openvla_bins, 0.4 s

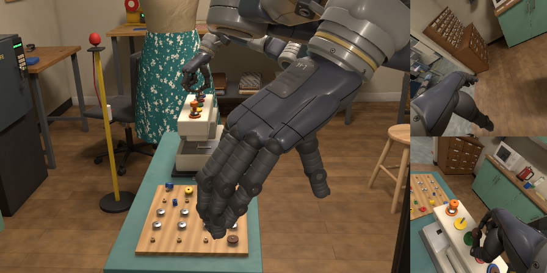R -29 -154 1421, 9 96 27, -92 19 -35, 13, tips 18 26 108, 18 65 108, 7 45 63, -10 43 56, -22 42 51. L 60 60 392, 4 92 39, 95 -16 27, 96, tips 15 12 123, 21 -106 124, 4 -106 125, -13 -107 122, -28 -104 102. Base. Camera 661, -4 -92 -39

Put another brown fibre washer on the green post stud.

128 132 130 128 128 128 0 128 128 128 128 128 128 128 128 128 128 128 128 128 128 128 128 128 128 128 128 128 255 128 128 128 128 128 128 128 128 128 128 128 128 128 128 128 128 128 128
